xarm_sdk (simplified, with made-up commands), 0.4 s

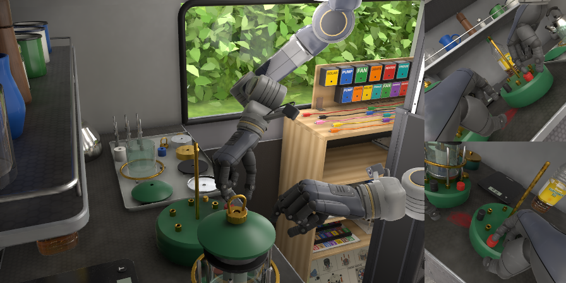R 479 -37 85, 6 29 -96, 100 5 8, 18, tips 15 23 124, 16 69 124, 7 44 74, -10 40 66, -22 39 60. L 458 89 88, 53 -37 -76, -62 44 -65, 16, tips 15 -25 124, 15 -69 126, 6 -44 74, -10 -40 66, -21 -39 60. Base. Camera 858 524 503, -45 -80 -40, -87 50 0
right.set_servo_cartesian([478.9, -36.5, 84.5, 175.3, -16.5, 93.9])
right.set_gripper_position(162)
right.move_thumb(15.0, 22.9, 124.4)
right.move_index(15.9, 68.6, 124.3)
right.move_middle(6.5, 43.9, 74.4)
right.move_ring(-9.8, 39.8, 65.8)
right.move_little(-21.7, 38.6, 59.8)
left.set_servo_cartesian([457.5, 89.2, 88.2, -139.7, 0.0, -125.3])
left.set_gripper_position(145)
left.move_thumb(14.6, -24.7, 124.5)
left.move_index(15.0, -68.5, 125.8)
left.move_middle(6.3, -43.6, 74.4)
left.move_ring(-9.7, -40.3, 66.1)
left.move_little(-21.4, -39.0, 59.6)
base.move(0.0, 0.0, 0.0)

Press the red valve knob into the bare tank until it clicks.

right.set_servo_cartesian([477.6, -36.0, 85.5, 178.2, -16.0, 93.2])
right.set_gripper_position(183)
right.move_thumb(15.2, 22.8, 124.4)
right.move_index(13.4, 73.7, 126.8)
right.move_middle(6.5, 43.9, 74.6)
right.move_ring(-9.8, 39.8, 65.9)
right.move_little(-21.5, 38.6, 59.9)
left.set_servo_cartesian([459.5, 89.2, 87.6, -139.8, -0.1, -125.3])
left.set_gripper_position(147)
left.move_thumb(14.7, -24.6, 124.5)
left.move_index(14.7, -69.0, 125.8)
left.move_middle(6.2, -43.6, 74.5)
left.move_ring(-9.7, -40.3, 66.2)
left.move_little(-21.0, -39.0, 59.0)
